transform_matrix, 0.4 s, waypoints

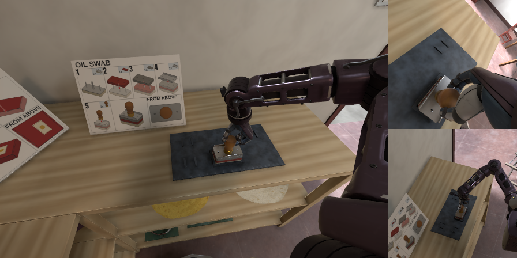R 437 -250 108, 7 41 -91, -14 -90 -42, 33, tips 13 18 104, 21 63 105, 6 64 105, -8 34 48, -18 35 44. Camera 128 -26 542, 66 -20 -72, -29 -96 0
matrix: 0.989 -0.136 0.065 0.437 -0.150 -0.898 0.413 -0.250 0.003 -0.418 -0.908 0.108; gripper: 0.033; thumb: 0.013 0.018 0.104; index: 0.021 0.063 0.105; middle: 0.006 0.064 0.105; ring: -0.008 0.034 0.048; little: -0.018 0.035 0.044

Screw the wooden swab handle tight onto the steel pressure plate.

matrix: 0.549 -0.757 0.354 0.437 -0.836 -0.496 0.235 -0.250 -0.002 -0.425 -0.905 0.108; gripper: 0.019; thumb: 0.018 0.051 0.091; index: 0.018 0.044 0.100; middle: 0.005 0.045 0.098; ring: -0.008 0.035 0.048; little: -0.018 0.035 0.043
